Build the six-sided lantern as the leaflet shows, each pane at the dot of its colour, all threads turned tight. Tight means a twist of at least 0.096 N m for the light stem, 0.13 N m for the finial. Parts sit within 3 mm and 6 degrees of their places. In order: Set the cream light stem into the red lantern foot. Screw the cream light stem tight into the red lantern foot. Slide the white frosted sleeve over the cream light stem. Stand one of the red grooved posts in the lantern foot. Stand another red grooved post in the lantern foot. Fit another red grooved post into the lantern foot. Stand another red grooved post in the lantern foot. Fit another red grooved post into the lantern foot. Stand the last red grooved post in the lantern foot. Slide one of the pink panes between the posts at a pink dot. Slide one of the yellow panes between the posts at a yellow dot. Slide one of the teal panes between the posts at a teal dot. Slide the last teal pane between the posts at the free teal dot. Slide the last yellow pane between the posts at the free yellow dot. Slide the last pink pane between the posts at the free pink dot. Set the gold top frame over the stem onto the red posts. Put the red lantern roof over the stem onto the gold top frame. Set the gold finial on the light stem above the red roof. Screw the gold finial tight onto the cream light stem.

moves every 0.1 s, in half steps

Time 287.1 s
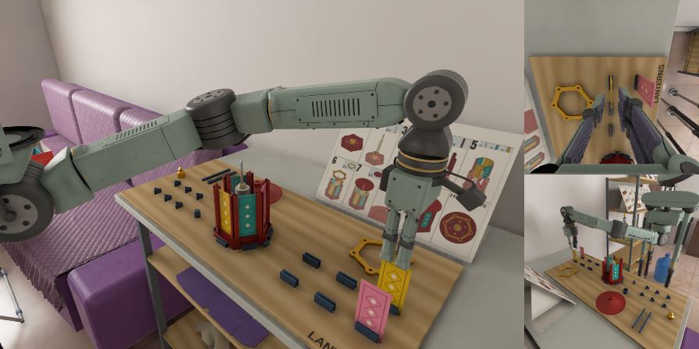C527 R557589347500600500429501429022e479546390

R499528502499500502500
R500524500499500502478
R500514500
R500508500
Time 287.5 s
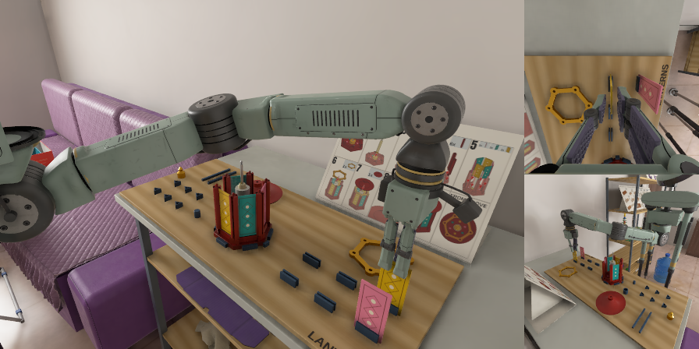C527 R557593347500600500429500429015e480548391

R500502500
hold
hold
hold
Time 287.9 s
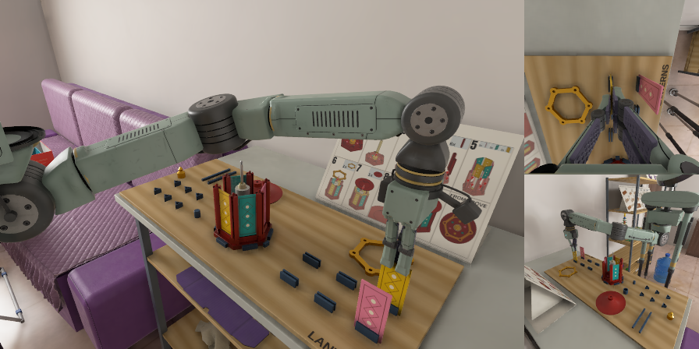C527 R557594347500600500429500429002e480548391

hold
R500484500
R499464502
R489444513
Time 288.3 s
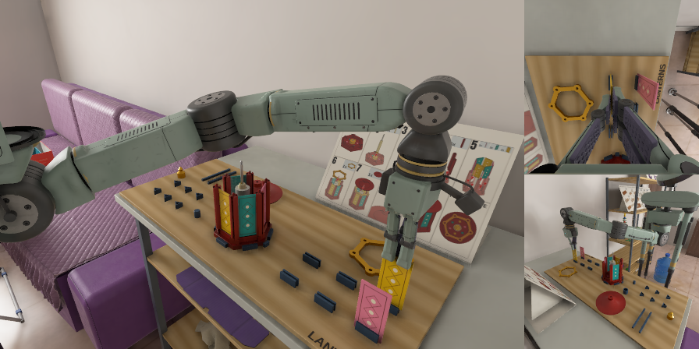C527 R557589348500600500429500429002e479547390

R475434527500502500500
R458430551
R447432564
R441434574
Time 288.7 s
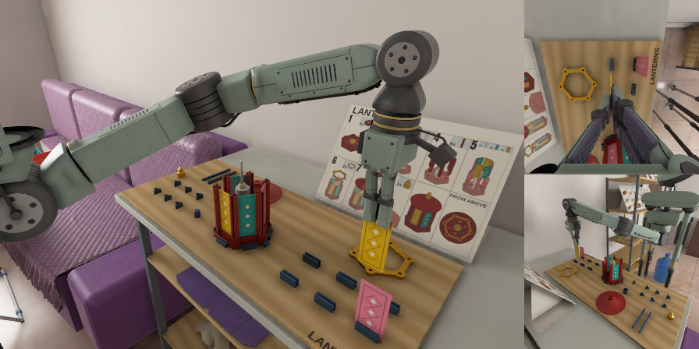C527 R549577356500600500429500430002e473540399

R439434576499500502500
R436434577
R436438577e447480558
R435444579499500504500e444484556
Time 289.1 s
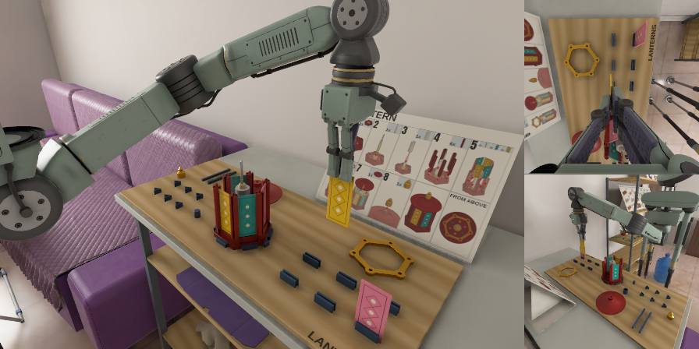C527 R536563371500600500429500430002e461533412

R435454581
R431464584499502502500
R428472587
R428482589
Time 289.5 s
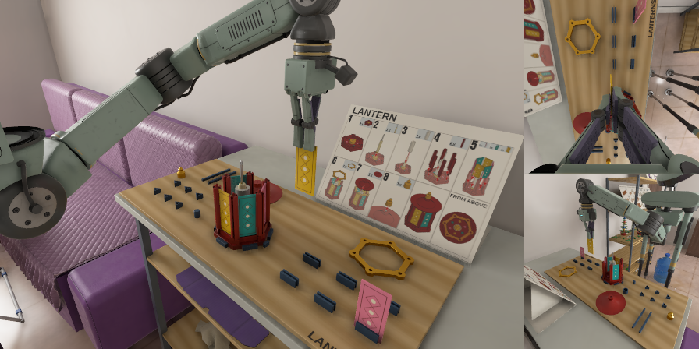C527 R520555390500600499428499430002e447531424

R424488592499500504500
R427496591
R428500587
R436502577
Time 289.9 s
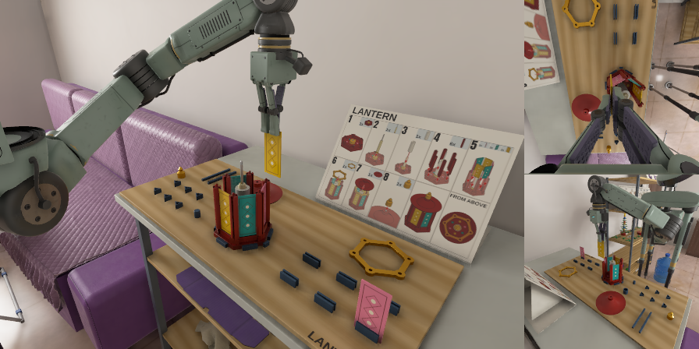C527 R504554408499600498428498431002e431533435

R450502563e442504526
R469508540e457496514
R481514523e469494508
Re487496502
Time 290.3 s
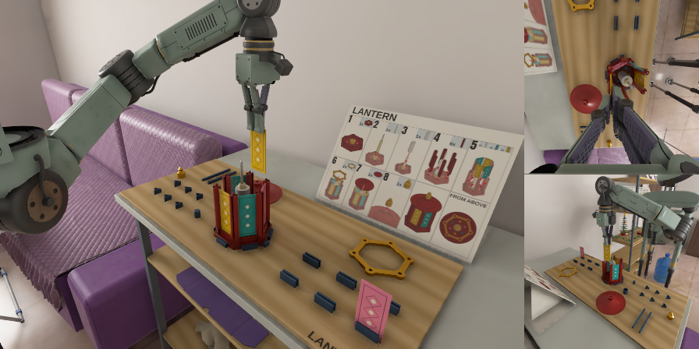C527 R498555415498600498428498431002e421533438

R499504502
hold
hold
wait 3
R500508500
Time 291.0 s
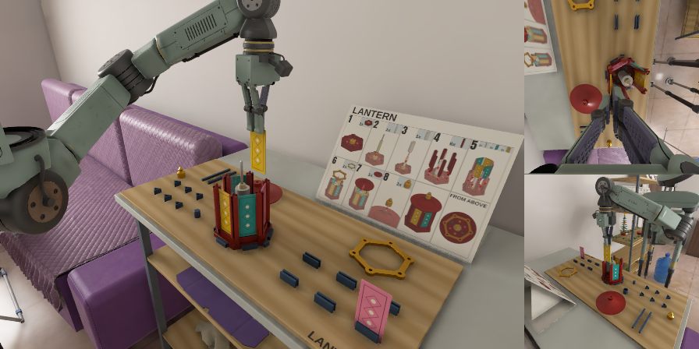C527 R498556415498600498428498431002e420533438

R500518500
R499526502
R499530502
R500542500
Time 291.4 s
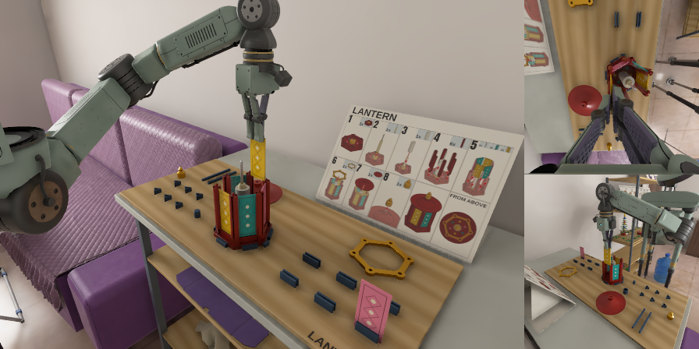C527 R498561416498600498428498431002e419535440

R500554500
R500566500e487522512
R500572500e480506508
R500568500e481502506
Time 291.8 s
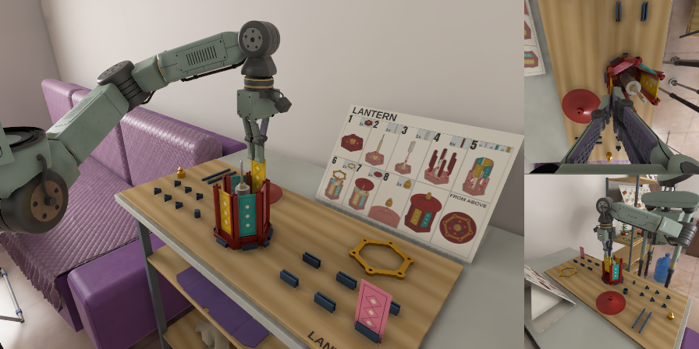C527 R498575416498600499428497431002e417539442

R498560499e488514509
R500544500
R500528500
R500512500
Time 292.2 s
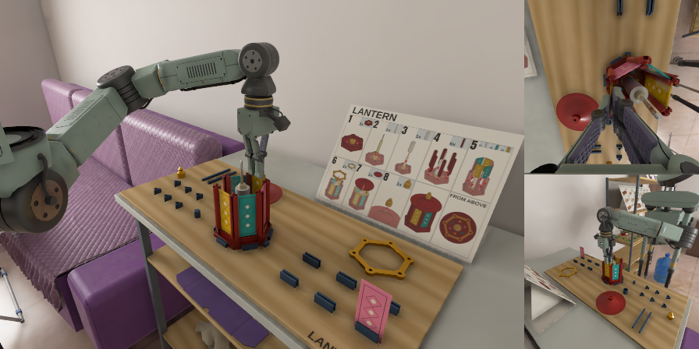C527 R498583416498600498428498431002e415542443

hold
R500500500
hold
R500500500500500500510
R500498500500500500507
hold
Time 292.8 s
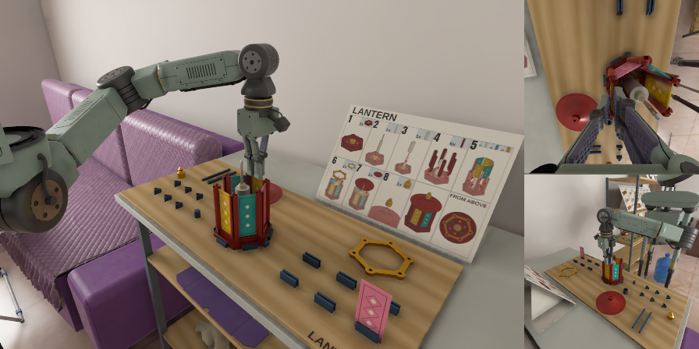C527 R498584416498600498428498431010e415542444

R500496500
R500494500
R501482498
R502472494500500500509
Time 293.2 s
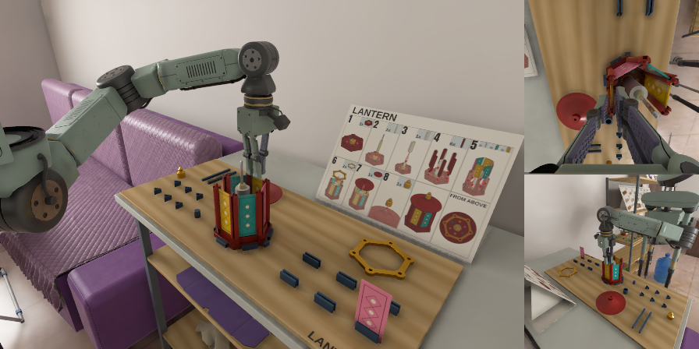C527 R498582416498600498428498430013e415541443

R511470481
R521478461
R533492438
R544504418
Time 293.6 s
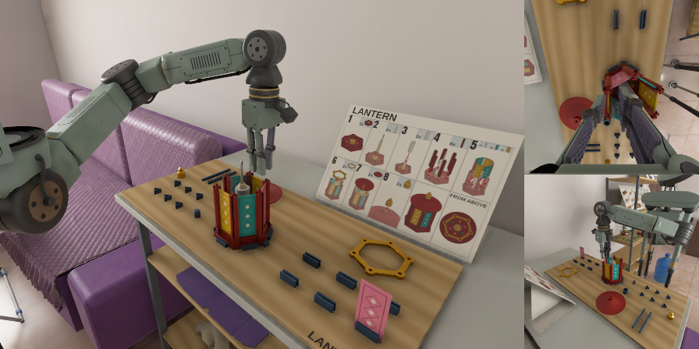C527 R502577408498600498428498431022e421538440

R550512408
R552512402501498498500
R551510401
R550510403
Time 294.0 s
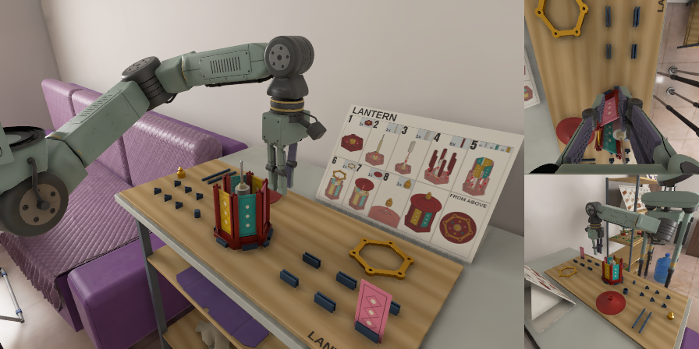C527 R513580389498600499429498430022e437536433

R553512400
R553512400501500498500
R553510400
R552510402
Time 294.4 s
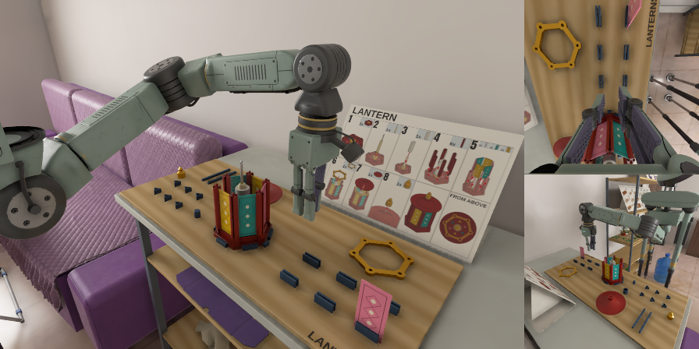C527 R524582369499600499429499430022e453535422

R552510402
R552512404501498498500
R552512402
R550510408
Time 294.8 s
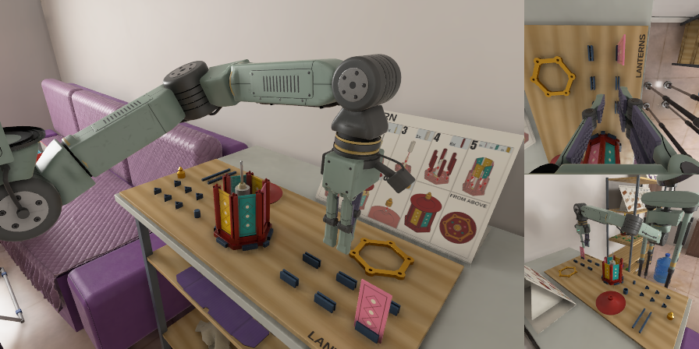C527 R535584349499600500429499429022e467536406

R543510416
R535510432
R524512458
R514516479
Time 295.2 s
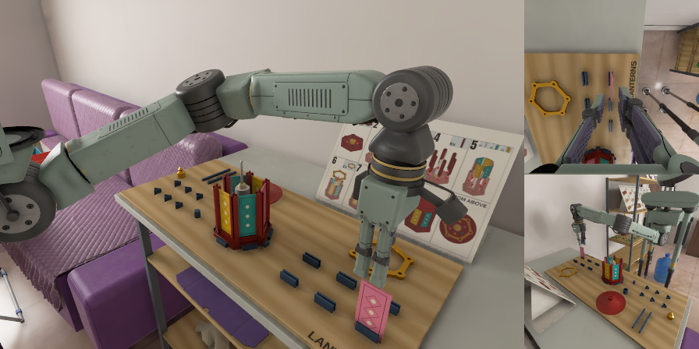C527 R542586335499600500429499429022e475538393

R505512493
hold
R500500500501500498500
hold
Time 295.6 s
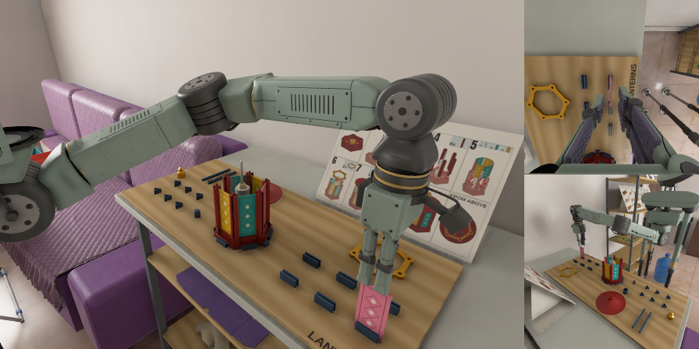C527 R544588334500600500429500429022e476539392

hold
hold
hold
R500512500
R500524500
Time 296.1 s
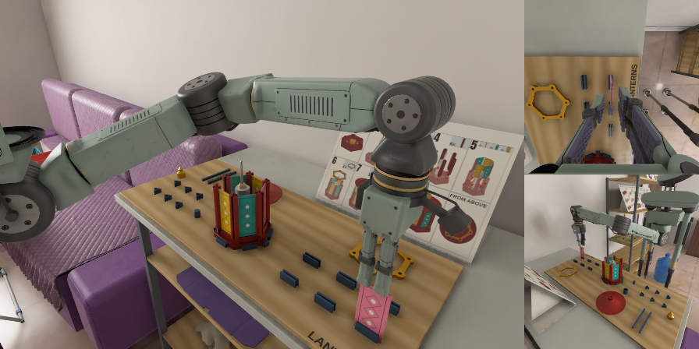C527 R544589334500600500429500429022e476539392

R502528501
R501522503500502500478
R499514502
R500508500
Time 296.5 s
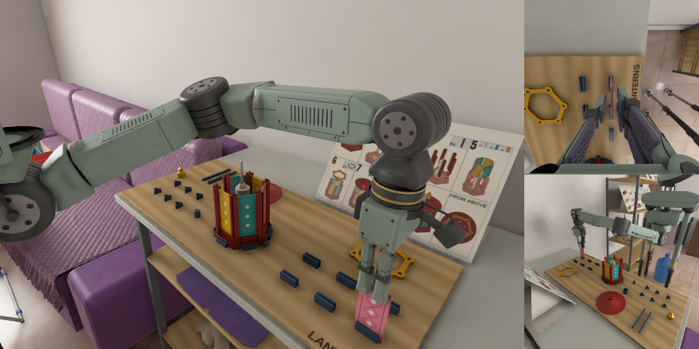C527 R544593334500600500429500430017e476541393

hold
hold
hold
hold
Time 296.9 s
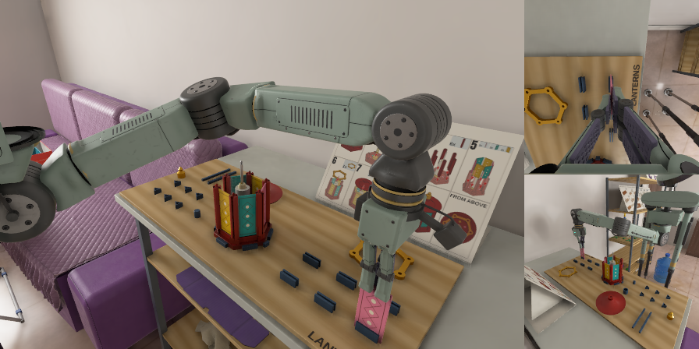C527 R544594334500600500429500430002e476541393

hold
R500484500
R497466503
R485446512500506500500
